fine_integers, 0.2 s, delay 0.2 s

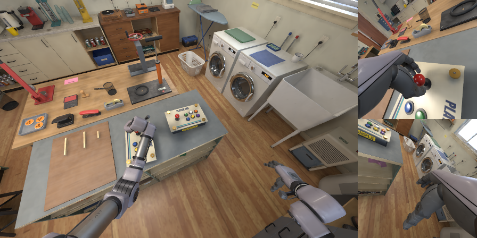R 398 -420 194, 0 0 -100, 100 0 0, 96, tips 15 -12 123, 26 105 124, 5 106 125, -16 106 122, -40 102 103. L 549 383 108, 1 -1 -100, -30 -95 1, 39, tips 15 -20 125, 23 -74 125, 5 -74 125, -11 -40 66, -27 -38 60. Base. Head 11 57. Camera 228 14 855, 53 11 -84, 20 -98 0
39833,-42040,19357,22210,22206,-10,9600,1502,-1206,12306,2592,10543,12444,500,10634,12532,-1610,10619,12174,-3972,10202,10318,54879,38283,10772,30933,-4700,211,3935,1517,-1990,12459,2295,-7422,12494,500,-7428,12527,-1129,-3989,6588,-2703,-3757,5973,0,0,0,1997,9993

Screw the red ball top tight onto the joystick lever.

39836,-42050,19368,22221,22216,4,9600,1499,-1201,12307,2592,10539,12445,500,10631,12533,-1610,10615,12175,-3972,10200,10320,54957,38316,10758,30329,8164,106,3963,1510,-2002,12459,2293,-7427,12491,500,-7433,12524,-1135,-3988,6598,-2744,-3810,5918,28,-1,0,1974,9998
